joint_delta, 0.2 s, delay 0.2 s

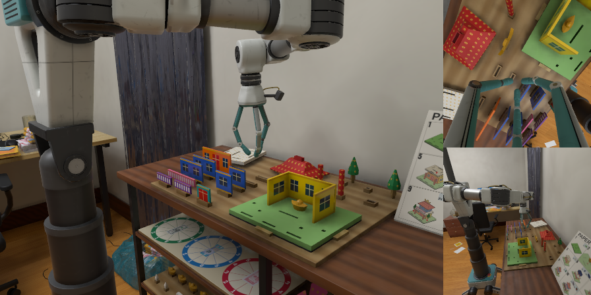R joints 85 28 -97 87 -97 80 60, 538 -41 134, 4 -1 -100, -100 -1 -4, 22, tips 0 -17 199, 15 9 200, -15 9 200. Torso joints 454. Base. Camera -210 -776 432, 62 74 -26, 76 -65 -4

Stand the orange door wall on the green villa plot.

R497340505385508506544499t500500500i500500500m500500500 T502 B500500500
